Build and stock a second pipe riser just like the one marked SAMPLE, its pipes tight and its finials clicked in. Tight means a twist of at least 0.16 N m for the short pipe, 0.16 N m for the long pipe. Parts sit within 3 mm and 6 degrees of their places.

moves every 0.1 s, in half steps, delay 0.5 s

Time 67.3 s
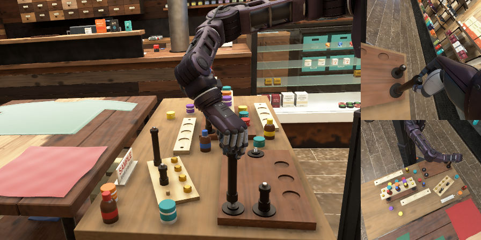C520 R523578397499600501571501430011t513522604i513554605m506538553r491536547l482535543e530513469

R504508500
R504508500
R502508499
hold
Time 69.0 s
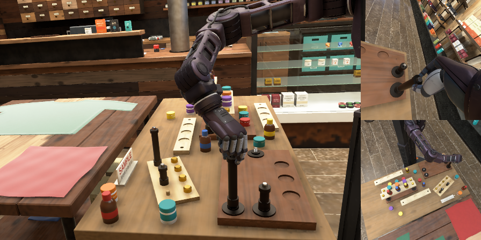C520 R523581397500600501568501427011t514522604i513554605m506538553r491536547l482535543e530515469

R504500502499556498500e500484507
R506500501499556498500t502517495i503481494e504520521
R504500502500560500500i503482494
R502500503503568501500
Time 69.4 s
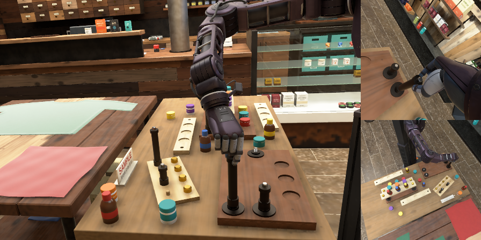C520 R523581397499600501526501403012t513522604i512555605m506538552r491536547l482535543e529509477

R502500503501582502500
R502500503500592500500
R504500502500596500500e501532464
R504500502500596500500e499518444
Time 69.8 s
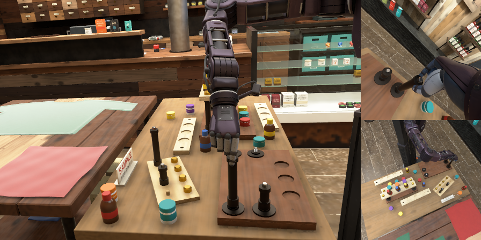C520 R523581398500600501485501401012t512522604i512555605m506538552r491536547l482535543e529505479

R506500501501596502500e495492423
R506500501503584501500e493452408
R506500501503568501500e495430409
R504498502503544501500e501446433
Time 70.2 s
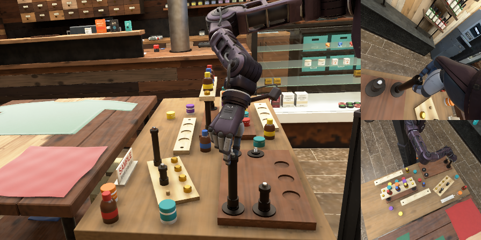C520 R522581398501600501435501424012t513522604i512555605m506538552r491536547l482535543e531515480

R504498502503522501500
hold
hold
R503498501502500499500
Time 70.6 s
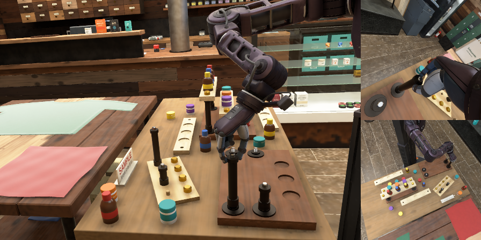C520 R523581398501600499402501479012t513522604i512555605m506538552r491536547l482535543e530512465

Rt501516496
hold
R504500500t500513497i502486496
R504500500500494500500t500505499i501495499e499490498
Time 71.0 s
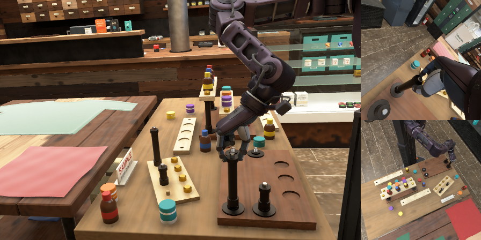C520 R523581398500600500400500499012t513522604i512555605m506538552r491536547l482535543e530506457

R504500500499486498500t500499500i500501500e499482503
R504500500501464494500t500497500i500503500
R502502499503442489500t500495500i500504500
R502504499505420485500t499494500i500506500m500499504r500500503l501498502e493478546
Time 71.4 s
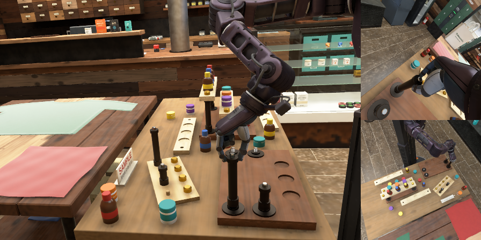C520 R523581398501600500400501499012t514521604i513555605m506538552r491536547l482535543e530506457

R502502496508408483500t499497500i500505499m499500506r500499503l500499502
R501500494511402484500i500503499m499501506r500498506l500498505e499488536
R502498492514400484500i501500500m500500505r500500504l500499503
R502500492514404489500m500499504r500500503
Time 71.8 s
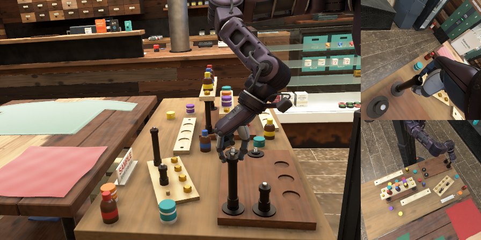C520 R523581398504600501402504481016t514520604i512558606m506538552r491536547l482535543e530503459

R502498492514408492500i500499500m500499504r500500502l501499502e501488476
R503500493514408496500e500520488
R507500496513402499500l500500501
R507500500509398499500r500500501l500500501
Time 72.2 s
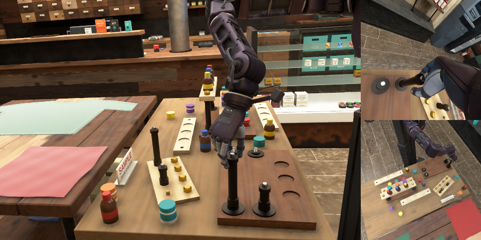C520 R523582398511598514435518426022t513516604i512563605m505538558r491534551l482533546e529499467

R507500500504398500500r500500501
R508500502500398500500
R507498503498398501500l500500501e503524482
R505498504500398500500
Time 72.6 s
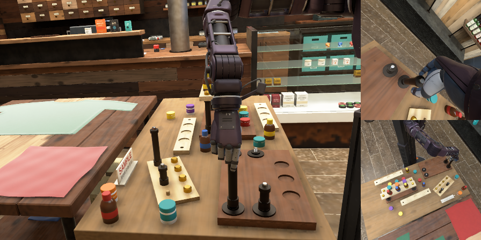C520 R523582397501596529495529404021t513516604i513562605m505536562r491534554l482532549e529498464

R504498502501398502500e506506468
R505500504501398502500
R504500502500398500500e507500465
R502500503500398500500e507484463
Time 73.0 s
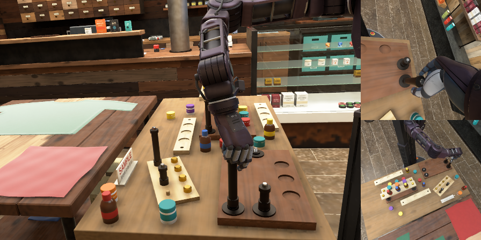C520 R524583398481595524560531426021t513516604i513562605m505537562r491534555l482532549e529505462

R500498504500400500500e507474463
R500498504501400502500e508468464
R499500503501400502500
R498498501500414500500e506486482
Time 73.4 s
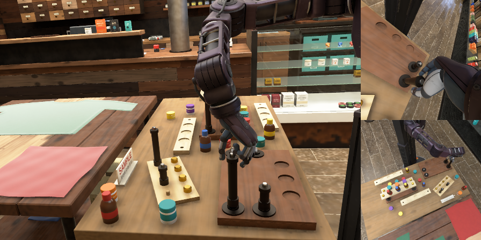C520 R524582398469595508592532476021t513516604i513562605m505537562r491534555l482532550e530508456

R501498502500434500500
R501498502500460500500
hold
hold
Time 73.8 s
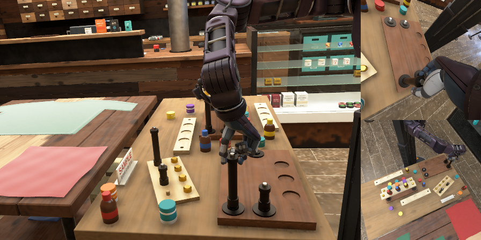C520 R523583398472595486584531543021t513516604i513562605m505537562r491534555l482532550e532504448

R503500498t500502500i500499500
R502500496501502502500t500505500i500496500
R502500499501504502500
R502498499500510500500t500504500i500496500
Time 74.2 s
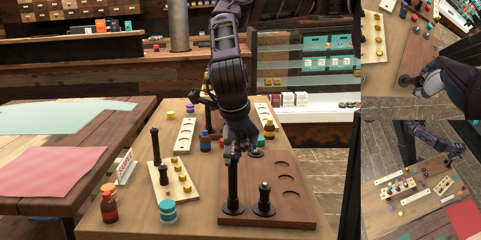C520 R523583398483595474553531579021t513516604i513562605m505537562r491534555l482532550e532502446

R504498500500528500500t500504500i500496500
R506498499500550500500t500499500i500496500
R505500497500578500500i500496500e497504511
R505500497500600500500i500496500
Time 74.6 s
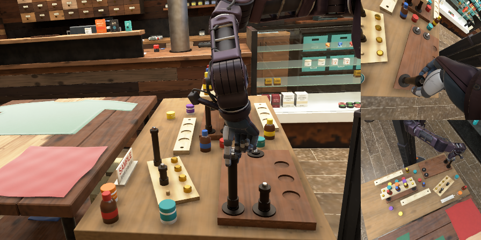C520 R523583398482595474554531578019t513517604i513562605m505537562r491534555l482532550e533502445

R504498495500612500500t500503500i500498500e494494525
R504498495500616500500t501511498i501492498m500500498r500500499l501501499
R503498493500616500500t501517496i502486495m500500497r500500497l501501498
R503498493500614500500t502518495i502483494e493484530
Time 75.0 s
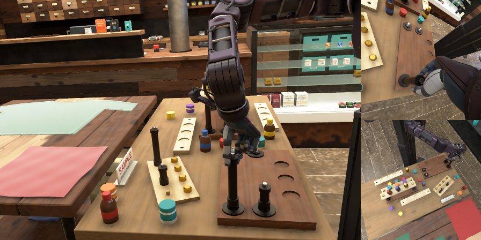C520 R523583398476595480572531562015t512519605i513557605m505537562r491534555l482532550e532503446

R501498494500614500500t503519495i503483494m500500497l501500498
R500498496500616500500m500500497r500500498l501500498e493486535
R500498496498614501500r500500498e494492539
R499498498500614500500m500500497r500500498l500500498e494500536
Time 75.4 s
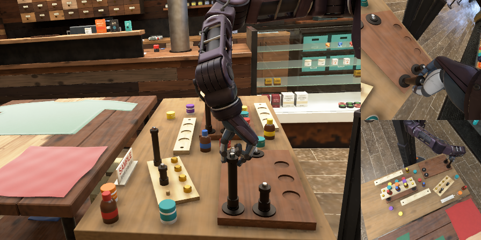C520 R523583398469595500595531501013t512520604i513555605m505537562r491534555l482532550e531503450

R499498498500612500500e497494525
R499500498500612500500i501483494m500500498r500500498l500500498e498488513
R500498500501612502500m500500498r500501498e498502515
R500498500501612502500
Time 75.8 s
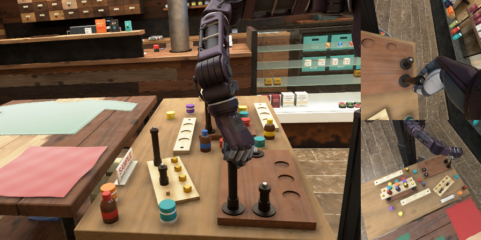C520 R523583398479595523565532431011t512522604i514554605m505537558r491534552l483533547e530500456

R498500501500612500500t505518494m500501498r500501498l500501499
R499500503500614500500
R499498503500616500500e499508484
R502498503503618501500
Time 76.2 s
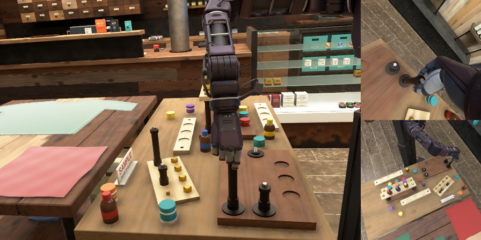C520 R523583398505595531486531406011t511522604i514555605m505537555r492534550l482533545e529498462

R502498503503616501500e504506465
R502498503502616499500i502484495r500501499l500501499e505500459
R505498504502616499500e506494456
R505498504502614499500e508492455
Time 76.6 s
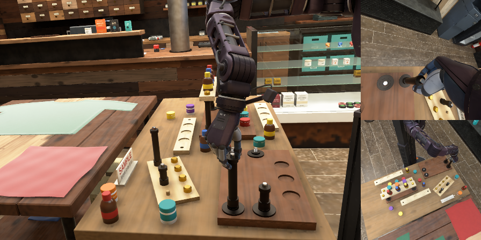C520 R523583398526595518423531444011t512522604i514555605m505538553r492535548l482534544e529500463

R505500504502598499500
R504498502502576499500
R506498501502544499500
Ri502482494
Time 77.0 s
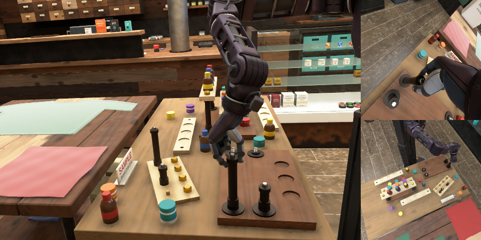C520 R523583398531595496406531510011t513522604i513555605m505538553r492535547l482534543e530501457

hold
R502498499500500500500
hold
R503498498500498500500t501511497i501490497
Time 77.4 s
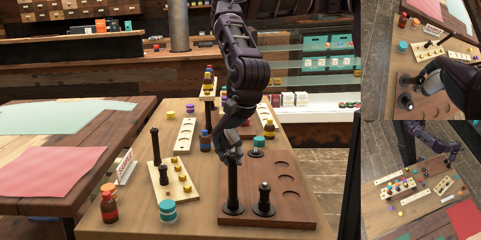C520 R523583398521595476436531570011t513522604i513555605m505538553r492536547l482535543e531501451

R503498498500494500500t500502500i500498500
R502498499499482498500t500498500i500502500
R502498499499460498500t500496500i500503500
R501500497500434500500t500494500i500506500m500500501r500499501l500499501
R500500496500408500500t499495500i500506500m500499505r500498503
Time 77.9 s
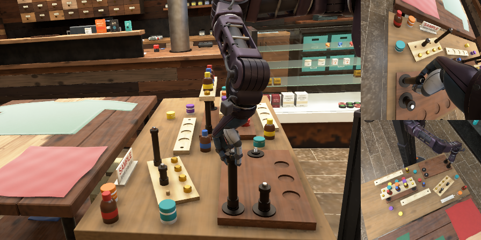C520 R523583398520595476439531573011t514522604i513555605m505538553r492536547l482535543e531502450

R501500494500394500500t499497500i500504500m500500505r500498505l500498504
R502498496500388500500i500501500m500500505
R504498495500386500500m500500505
R504498495498386501500r500500502l501500504
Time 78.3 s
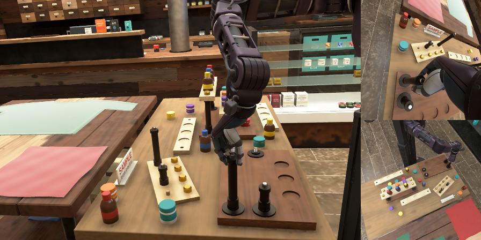C520 R523583398524595479429532563015t514520604i512558605m505538553r492536547l482535543e531501451

R507498496498388501500
R507498496500388500500t500501500r500500502
R505498497500388500500m500500501r500500502l500500501
R506498499500386500500
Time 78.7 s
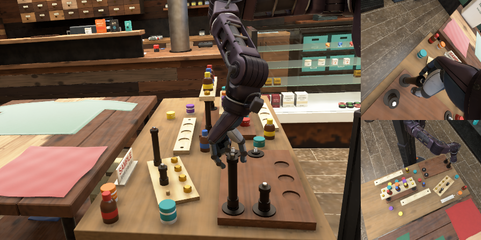C520 R523583397532595500405532501022t513516604i512563605m505537558r492534551l481533546e530500457

R507500500500386500500r500500502e499508503
R507500500500386500500
R506498499500386500500
R507498500500386500500
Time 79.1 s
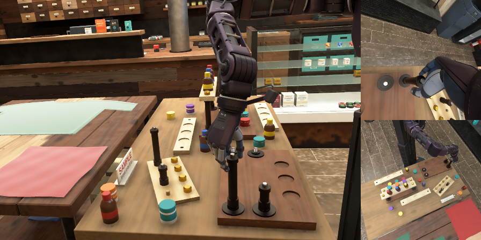C520 R523583397522595523435532431021t513516604i512563605m505537561r492534553l482533549e529500462

R508500502500384500500e503526479
R508500505500384500500
R505498504500386500500e505514466
R503500505500386500500e506504461
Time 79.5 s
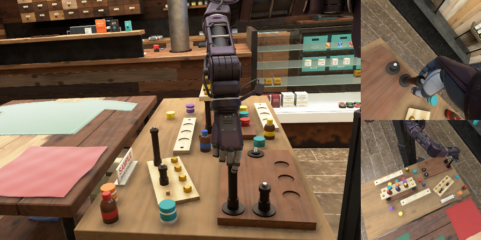C520 R523583398502595532495532405021t513516604i512563605m505537562r492534555l482533550e529502463

R502500503500386500500
R502498503500386500500e508486455
R502498503500386500500e509470457
R499498503499386503500e508468460
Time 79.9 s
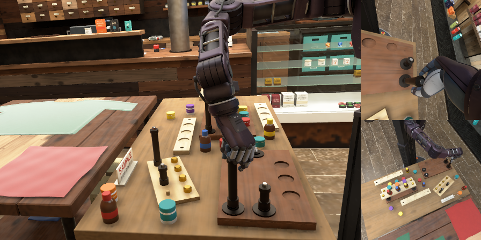C520 R524583398476595520573532439021t513516604i512563605m505537562r492534556l482533550e530508460

R500500504501394502500
R499498503500416500500e505486485
R501498502500444500500
R502498499500470500500
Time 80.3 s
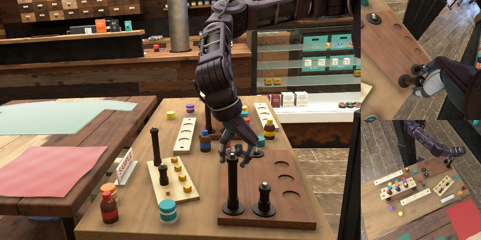C520 R524583398469595496594531511021t513516604i512563605m505537562r492534556l482533550e531508452

hold
hold
hold
R504498500501504502500t499505500i500494500
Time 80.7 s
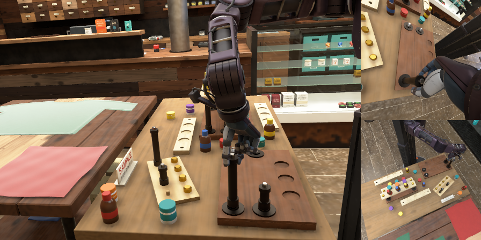C520 R523583398478595478567531567021t513516604i512563605m505537562r492534556l482533550e532503446

R504498500501506502500e501490494
R503498501500508500500t500505500i500494500e501486494
R502498499500512500500t500499500i500494500e501492494
R502498499500528500500i500494500
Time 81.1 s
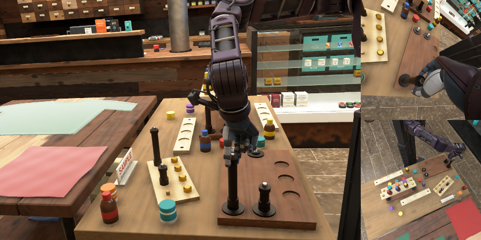C520 R523583398483595474553531579021t513516604i512563605m505537562r492534556l482533550e533502445

R504500500500548500500t501503499i501496499
R505500497500576500500t501511498i502490497m500500499r500500498l500500499e496504509
R506500494500600500500t501515497i502487496m500500497l501500498
R505498492501612502500t502514497r500500497
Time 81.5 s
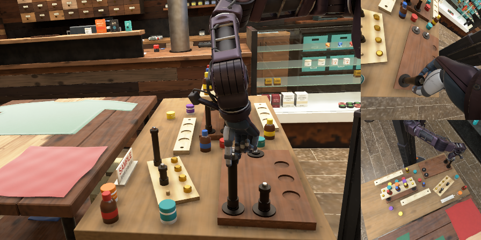C520 R523583398482595475555531577015t512520605i512558606m505537562r492534556l482533550e533501444

R503498493500614500500t502514497i501487496m500500497l501500498
R503500493498614501500m500500497r500500498l500500498e491492531
R501500494498616501500i502486495r500500498l500500498
R500500496500614500500t502515496i502485495m500500497r500500498l500500498e491492539
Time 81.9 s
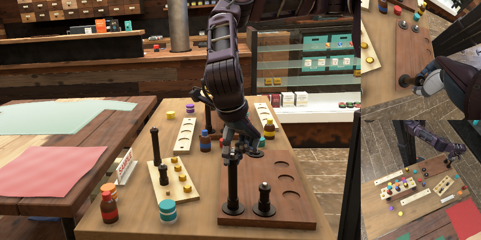C520 R523583398474595482578531554013t512520604i513555605m505537562r492534556l482533550e533501445

R500500496500614500500t503517495i503484494r500500498e492498540
R498500497500614500500t503518495i503483494m500500498r500500498l500501498e494494536
R499498498500614500500m500500498r500500498e495494534
R499498498500614500500m500500498r500501498l500501498e497492525
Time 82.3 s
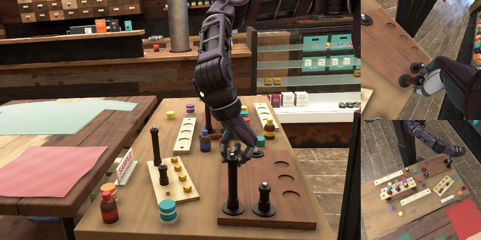C520 R523583398469595507593532481012t512521604i513554605m505537558r492534553l483533547e531501451

R499500498500612500500e500484514
R498500501500610500500e498504515
R499500503500610500500m500501499r499501499l500501499
R499500503500612500500
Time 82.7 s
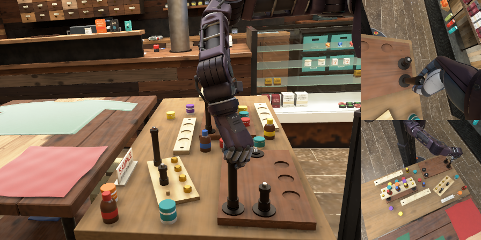C520 R523583397484595527549532419011t512521604i513554605m506537555r492533550l482533545e529500458

R499500503501614502500
R500500504503616501500
R502500503502616499500r500501499e501508476
R503500505502618499500
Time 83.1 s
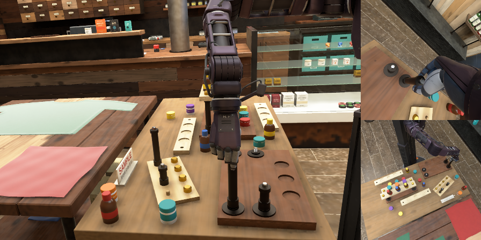C520 R523583397506595531485532406011t512522604i513554605m506537554r492534548l482534543e529499462

R503500505503618501500e505502466
R505500504503616501500e506496456
R507500503502614499500e508492455
R507500503502598499500
